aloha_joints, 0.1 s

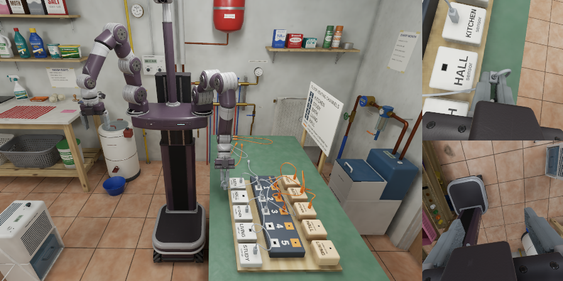R joints 31 1 8 131 0 40 -31, 286 -325 318, 0 0 -100, 0 -100 0, 94. L joints 24 46 24 117 -19 -43 -4, 447 304 96, 59 2 -81, 2 -100 -1, 12. Torso joints 893. Base. Camera 1333 228 823, -88 1 -48, 0 100 1
[0.414, 0.802, 0.413, 2.043, -0.336, -0.742, -0.078, 0.13, 0.542, 0.018, 0.137, 2.289, -0.002, 0.696, -0.541, 1.00, 0.893, 0.000, 0.000, 0.000]

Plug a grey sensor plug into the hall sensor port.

[0.497, 0.834, 0.419, 2.016, -0.409, -0.755, -0.092, 0.00, 0.541, 0.015, 0.137, 2.291, -0.001, 0.696, -0.541, 1.00, 0.893, 0.000, 0.000, 0.000]
